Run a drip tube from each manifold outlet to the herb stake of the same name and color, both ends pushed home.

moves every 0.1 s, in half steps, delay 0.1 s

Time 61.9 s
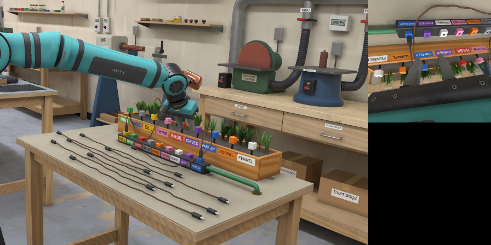C513 R508591619526582550413496550036

R435478587460510526500
R427480597462510524500
R419482605466510524500
R417484609470512520500
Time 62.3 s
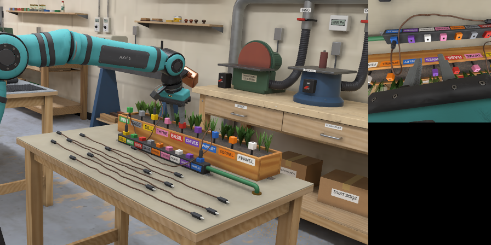C513 R498588632515595528417496556036

R415488611472512520500
R415490613476512518500
R415494613476512520500
R417500611474510522500
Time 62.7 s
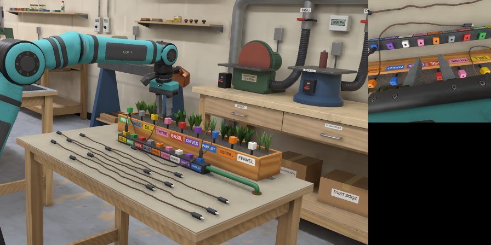C513 R485586651505599511422497562036

R419506609470510524500
R423514603466510528500
R429524593462510528500
R439540579462508530500
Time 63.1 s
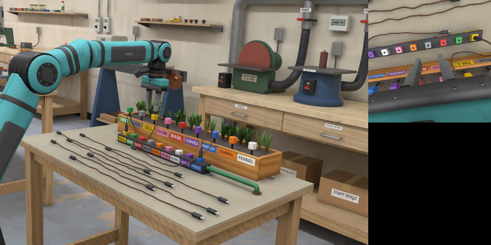C513 R471586669492600495426497567036

R457566557466506526500
R474588532474504522500
R488592512484504514500
R494580502
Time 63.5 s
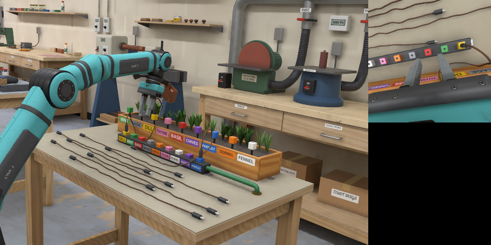C513 R463596680477594476429500571036

R498550498
R498502498498500502500
R502508502498500502500
hold
